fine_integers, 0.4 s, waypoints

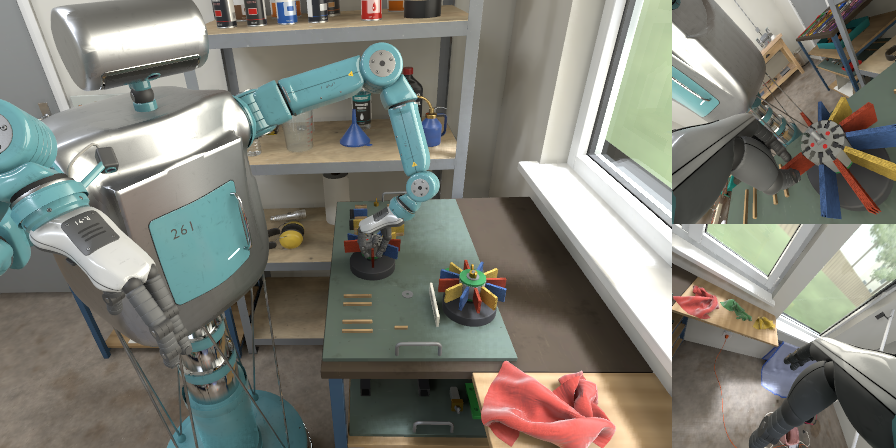R 390 -267 1218, 0 0 -100, 100 0 0, 96, tips 15 -12 123, 21 106 124, 4 106 125. L 292 354 900, -5 -3 -100, 78 62 -6, 6, tips 16 -32 124, 16 -62 125, 7 -44 68. Base. Camera 770 -412 1541, -52 68 -52, 81 58 -6
39029,-26655,121836,-22207,-22213,6,9600,1501,-1200,12308,2122,10562,12426,403,10632,12533,29210,35352,89980,-13596,-27958,828,607,1556,-3164,12424,1598,-6172,12536,659,-4371,6760,0,0,0

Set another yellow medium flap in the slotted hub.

39039,-26659,121817,-22208,-22212,6,9600,1500,-1198,12309,2123,10561,12426,403,10630,12534,29219,35354,91024,-13595,-27961,827,516,1562,-3198,12424,1573,-6193,12498,659,-4234,7168,7,12,1
